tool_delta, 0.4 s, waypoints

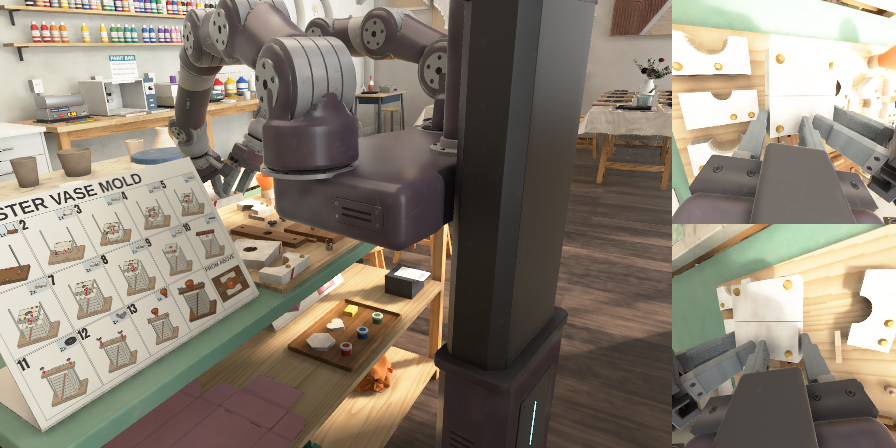R -284 335 1225, -49 86 -12, 44 36 82, 46. L -330 334 1162, -1 88 48, 69 -34 64, 46. Base. Camera 1307, -1 34 94, 100 3 0

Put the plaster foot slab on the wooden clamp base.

R499491503503499499496 L501506501497500501496 B500500500
